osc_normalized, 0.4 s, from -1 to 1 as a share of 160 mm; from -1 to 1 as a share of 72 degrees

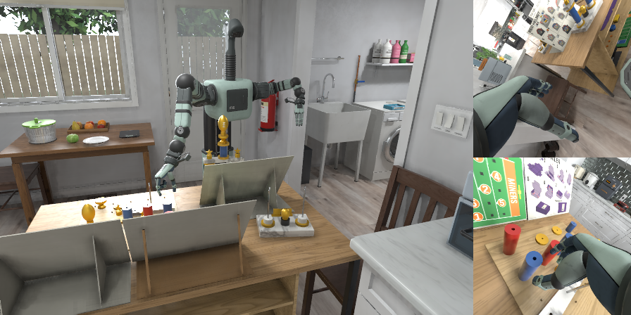R 466 -578 925, 36 2 -93, 8 -100 1, 34, tips 12 8 105, 12 71 105, 5 36 63, -8 34 55. L 218 400 1048, 0 1 -100, -77 64 0, 81, tips 13 10 103, 18 -89 104, 3 -90 105, -11 -90 102. Base. Camera 1601 -977 1507, -78 52 -34, 55 84 1

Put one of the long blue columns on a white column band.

[-0.012, 0.005, -0.029, 0.000, 0.000, 0.000, 0.16, 0.000, 0.000, 0.000, 0.000, 0.000, 0.000, 0.000, 0.000, 0.000, 0.000, 0.000, 0.000, 0.001, 0.000, 0.000, 0.000, 0.000, 0.000, -1.00, 0.000, 0.000, 0.000, 0.000, 0.000, 0.000, 0.000, 0.000, 0.000, 0.000, 0.000, 0.000, 0.000, 0.000, 0.000]
